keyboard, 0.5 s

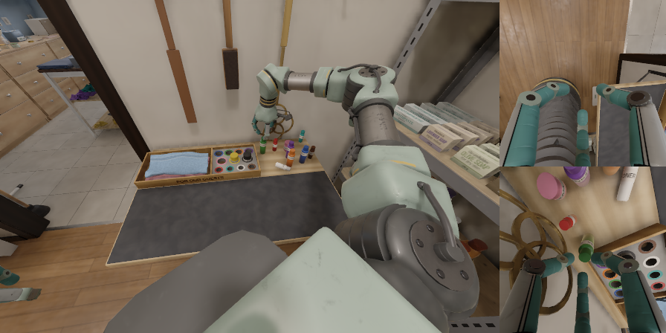R 64 430 622, -2 99 16, -79 8 -60, 30, tips 0 -23 147, 20 12 147, -20 11 146. L -457 401 41, -11 98 14, -58 -18 79, 48, tips 0 32 147, 27 -16 147, -28 -16 147. Base. Head -36 46. Camera 546, 0 72 69, 100 0 0

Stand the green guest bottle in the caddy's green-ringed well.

R> f21
